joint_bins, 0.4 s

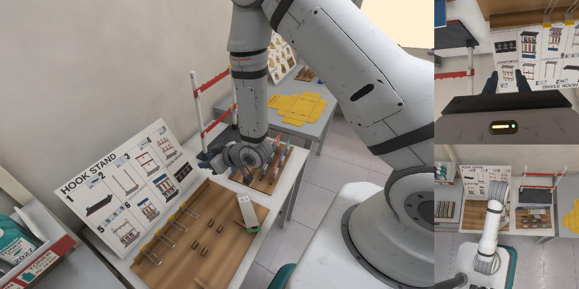R joints 4 48 139 -11 -63 -2, 556 0 919, 82 11 -56, -13 99 0, 38. Torso joints 607. Base. Camera 155 319 1415, 56 -53 -64, -73 -67 -8

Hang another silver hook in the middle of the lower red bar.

80 162 121 172 99 134 89 128 128 128 128
